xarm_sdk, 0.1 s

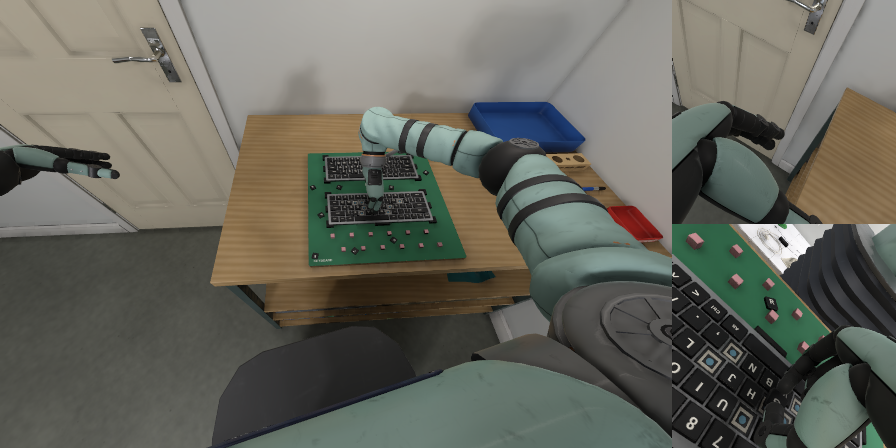R 474 -230 845, 1 0 -100, -96 27 -1, 5, tips 15 25 91, 15 49 92, 5 38 54. L 467 242 1101, 27 -78 -57, -79 -52 33, 81, tips 13 10 103, 18 -89 104, 3 -89 105. Camera 130 -18 1359, 51 -16 -84, -26 -97 3
right.set_servo_cartesian([474.5, -229.9, 844.8, -179.6, 0.3, -105.6])
right.set_gripper_position(57)
right.move_thumb(14.9, 25.3, 90.9)
right.move_index(15.1, 48.9, 92.2)
right.move_middle(5.5, 37.6, 54.0)
left.set_servo_cartesian([467.1, 241.7, 1101.0, 150.0, -49.0, -33.3])
left.set_gripper_position(850)
left.move_thumb(12.7, 10.3, 103.3)
left.move_index(17.8, -89.0, 104.3)
left.move_middle(3.4, -89.5, 105.3)

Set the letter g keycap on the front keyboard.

right.set_servo_cartesian([475.6, -227.8, 840.6, -180.0, 0.2, -105.3])
right.set_gripper_position(0)
right.move_thumb(14.8, 29.8, 88.3)
right.move_index(15.9, 44.6, 90.2)
right.move_middle(5.5, 37.7, 54.0)
left.set_servo_cartesian([465.0, 241.4, 1102.0, 150.1, -49.1, -33.4])
